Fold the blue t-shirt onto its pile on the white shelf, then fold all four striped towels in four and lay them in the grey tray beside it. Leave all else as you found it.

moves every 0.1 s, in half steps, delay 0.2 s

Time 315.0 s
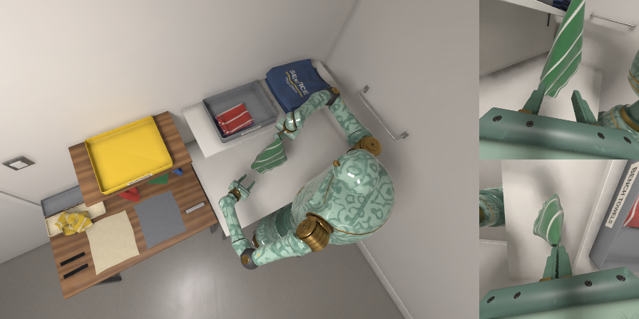C567 R572786407496599517422486561002e628748445 L535835364559531575579500438051e532802257

hold
hold
hold
B499500498
B491502490
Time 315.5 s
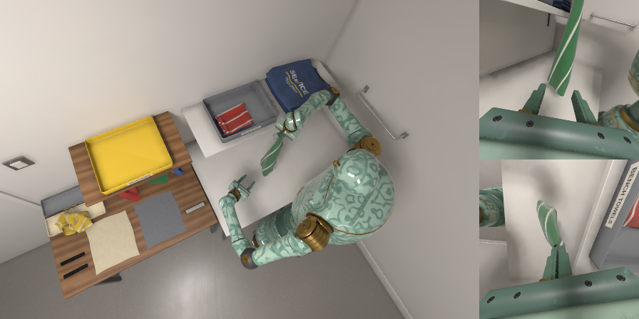C567 R572786407496599517422486561002e627748445 L535835364559531575579500438051e532802258

B479506477
B467510462
B457513449
B449515440
B444517434
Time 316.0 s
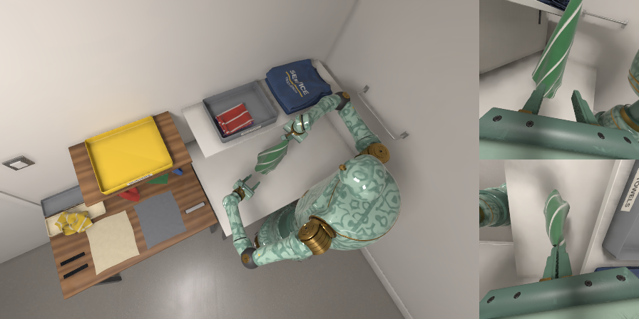C567 R586786403497599517428487568002e640748438 L545835363565531570573500432051e533802257

B443518433
B445517435
B448516439
B456513448
B466510460
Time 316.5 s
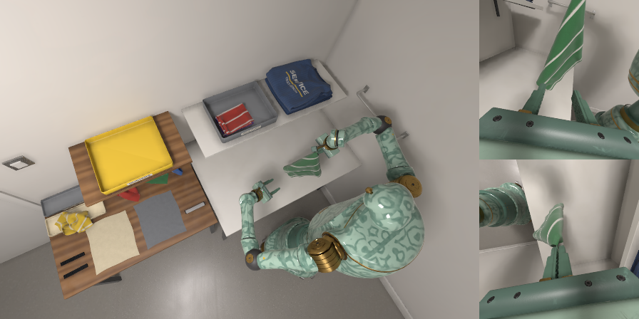C567 R624786385501599517446486583002e684748406 L575835356580531552555500416051e536802257

B477506474
B490503488
hold
hold
hold
